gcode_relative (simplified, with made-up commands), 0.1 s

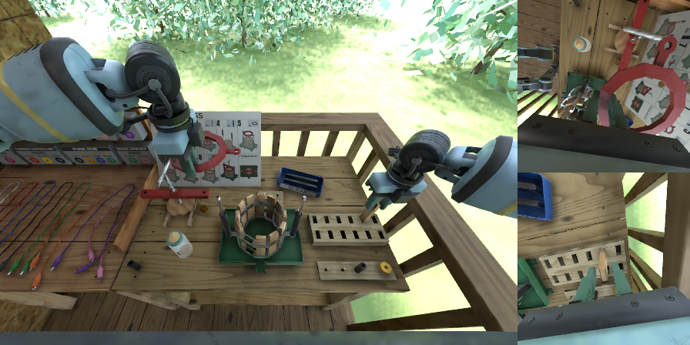R 493 -340 126, 0 0 -100, 2 -100 0, 29. L 502 154 274, 0 -1 -100, 100 0 0, 17. Base. Head 0 48. Camera 208 0 589, 67 0 -75, 0 -100 0

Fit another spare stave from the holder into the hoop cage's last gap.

T1 G91 G1 X0.0 Y0.0 Z-0.5 A0.0 B0.0 C0.0 S0.0
T2 G91 G1 X0.0 Y0.0 Z0.0 A0.0 B0.0 C0.0 S0.4
